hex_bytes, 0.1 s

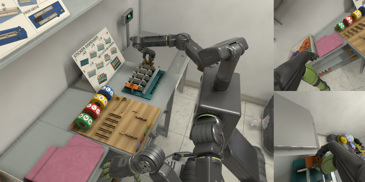R 85 930 1330, 0 100 0, 85 0 52, 17, tips 16 31 124, 24 62 126, 6 63 124, -10 43 56, -22 42 51. L -49 772 379, 1 100 0, 95 -1 -31, 96, tips 15 12 123, 21 -106 124, 4 -106 125, -13 -107 122, -28 -104 102. Base. Camera 1792, 0 68 73, 100 0 0

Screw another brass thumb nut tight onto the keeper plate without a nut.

7FD8067FE80A7FB79ED178017DE80780782D8067FE819805800800800800800800800800800800800800000800800800800800800800800800800800800800800800800800800
